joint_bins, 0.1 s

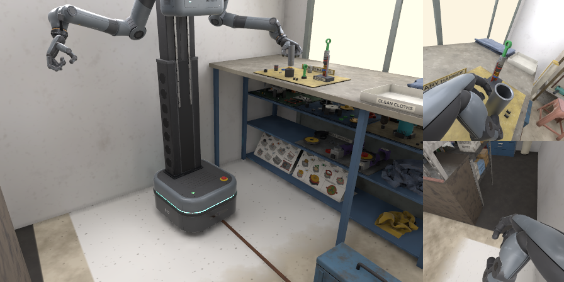R joints -41 1 79 115 57 -86 40, -10 -619 1004, 55 32 -77, -14 -88 -46, 22, tips 17 19 107, 26 73 109, 6 44 75, -13 40 66. L joints -47 22 29 121 79 -43 20, 320 456 963, 45 -63 -63, -74 -66 13, 16, tips 16 -24 108, 26 -67 110, 6 -45 63, -14 -43 56. Torso joints 810. Base. Camera 1405 -1008 1242, -71 58 -40, 64 77 -2

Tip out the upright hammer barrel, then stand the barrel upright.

128 129 128 125 129 128 127 60 128 128 128 128 128 128 128 128 128 128 128 128 128 127 128 126 133 127 123 1 128 128 128 128 128 128 128 128 128 128 128 128 128 128 128 128
